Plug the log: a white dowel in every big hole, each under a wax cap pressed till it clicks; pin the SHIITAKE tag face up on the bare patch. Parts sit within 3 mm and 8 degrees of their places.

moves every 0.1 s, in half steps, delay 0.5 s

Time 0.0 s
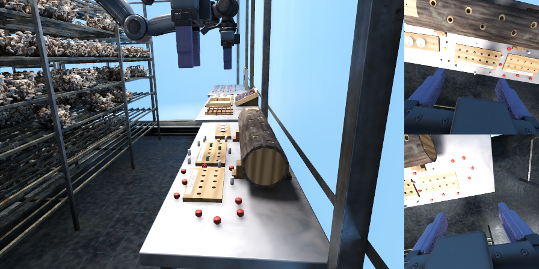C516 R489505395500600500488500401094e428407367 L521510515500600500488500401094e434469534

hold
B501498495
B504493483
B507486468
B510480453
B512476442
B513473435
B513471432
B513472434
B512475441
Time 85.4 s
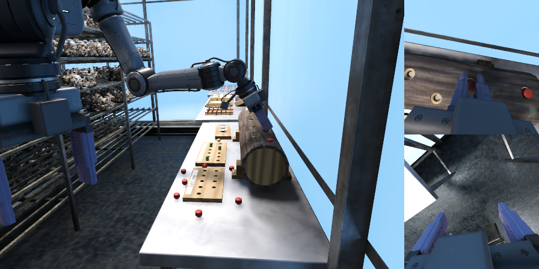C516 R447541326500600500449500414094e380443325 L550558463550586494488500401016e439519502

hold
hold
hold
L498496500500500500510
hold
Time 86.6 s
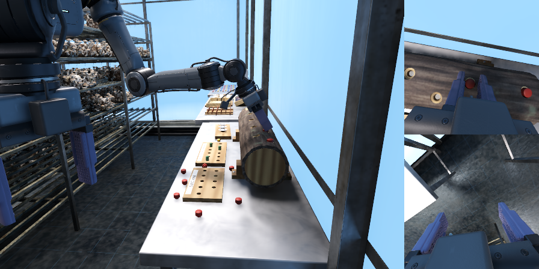C516 R447541326500600500449500414094e380443325 L549557463550587494488500401026e439519502

L453488443500494510500
L435502421500492512500
L430510416498490512500
L429518418498490512500
L429524418498490512500
L433532419498490510500
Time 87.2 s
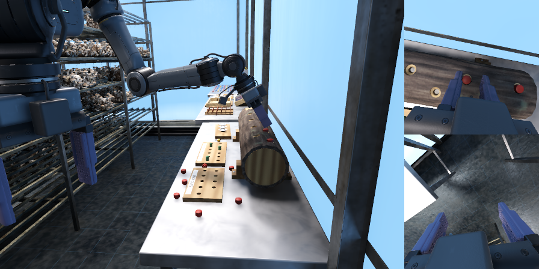C516 R447541326500600500449500414094e380443325 L547553460548587494489500401034e440519502

L437542422501490508500
L447554423501488508500
L458568428501488506500
L479578435502488502500
L506586446502490500500
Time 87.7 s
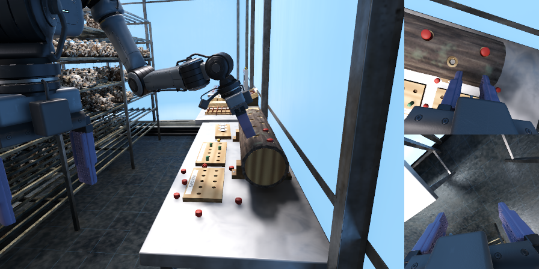C516 R447541326500600500449500414094e380443325 L528557438539592497498498400034e441518499

L521578459502492500500
L521560471500496498500
L513538484500498498500
hold
L504502501
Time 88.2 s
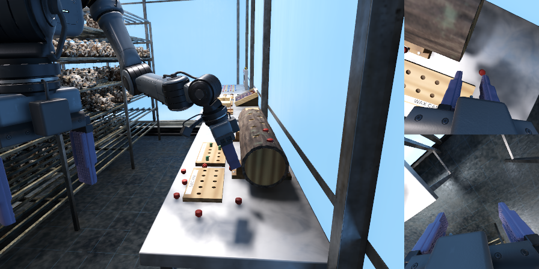C516 R447541326500600500449500414094e380443325 L515574418533594503510499400034e440515483

L502500500
hold
hold
hold
L500510500
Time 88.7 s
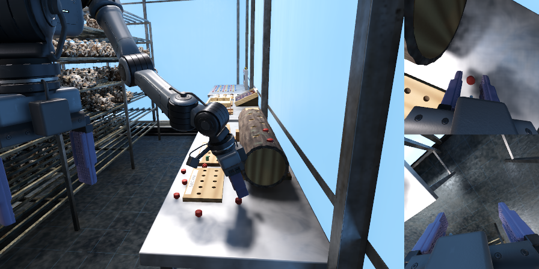C516 R447541326500600500449500414094e380443325 L519587411534594506514501401034e443507469

L500520500
L500520500
L500518500
hold
hold
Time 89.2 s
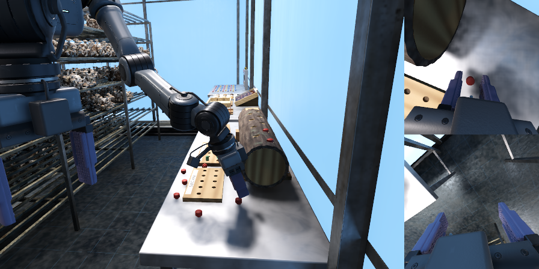C516 R447541326500600500449500414094e380443325 L519587411534594505514501401034e443507469

hold
L500502502500500500466
hold
hold
hold
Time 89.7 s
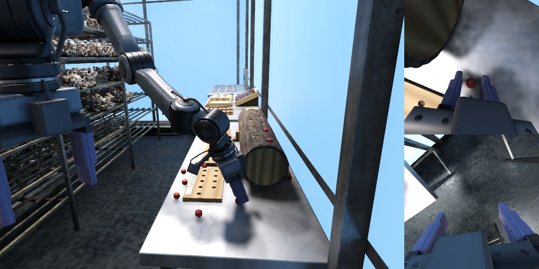C516 R447541326500600500449500414094e380443325 L519592411534594505514501401034e444505467

hold
hold
L502496500
L502476500
L502454500
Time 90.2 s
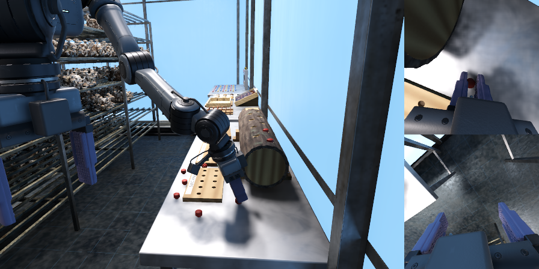C516 R447541326500600500449500414094e380443325 L519592411534594505514500401017e444505467

L503428507e497524538
L506408513500502502500
L510398524499502504500
L512398533
L519410552500500502500
L528426570
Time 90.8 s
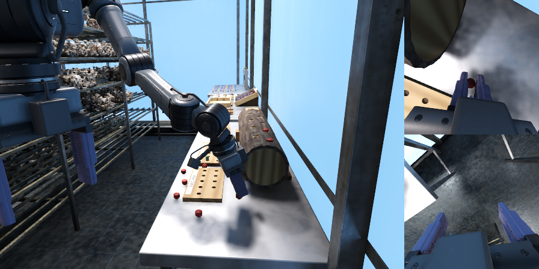C516 R447541326500600500450500414094e380443325 L520587411534594505514500401016e443507470

L538448584
L547466592500500500500
L550484596500500498500
L550496594503498496500
L540502574
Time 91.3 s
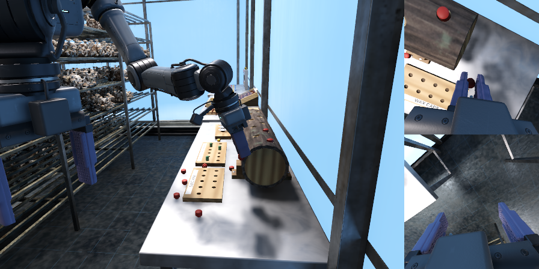C516 R447541326500600500449500414094e380444325 L523561419532595504513499401016e447512483

L527504552
L514504527
L505502509
hold
hold
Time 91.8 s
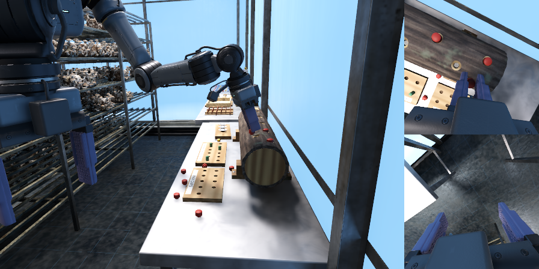C516 R447541326500600500449500414094e380444325 L535553444533594504513500401016e449514497

L500512498500500498500
L499524496
L498526498
L500520500
L500516500
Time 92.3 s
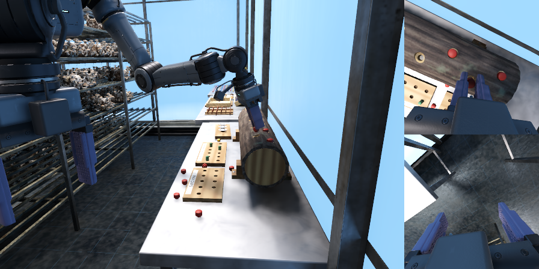C516 R447541326500600500449500414094e380444325 L539553451534594505514500401016e449515499

L498518500
hold
hold
L498506500
L498496500
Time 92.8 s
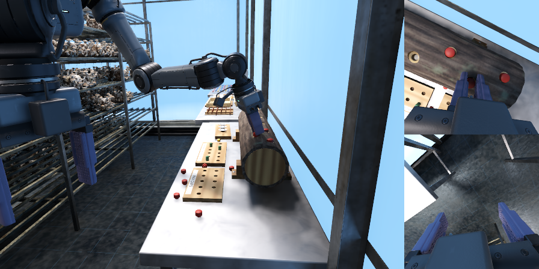C516 R447541326500600500449500414094e380444325 L539558451534594505514500401016e447515498

L500494498
hold
hold
L500494498500500500510
hold
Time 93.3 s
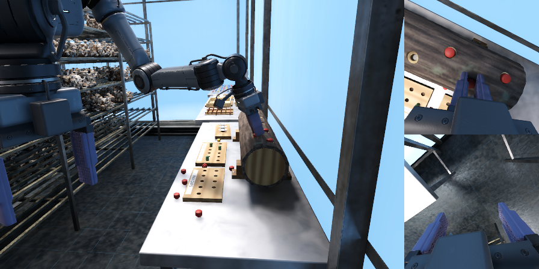C516 R447541326500600500449500414094e380444325 L539558451535594505514500401016e447515498

hold
hold
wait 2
L496500501500500500508
L493488495
L487478481500504500500
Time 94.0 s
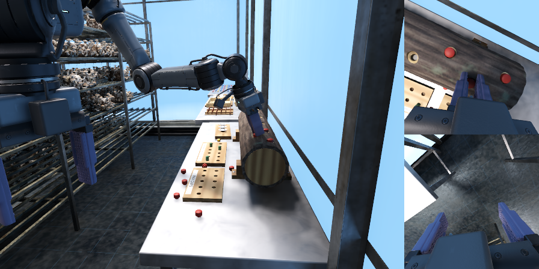C516 R447541326500600500449500414094e380444325 L539558451535594505514500401021e447515498

L467490456500512500500
L444510435500520498500
L430526423500522498500
L430532423500522500500
L434536423500522502500
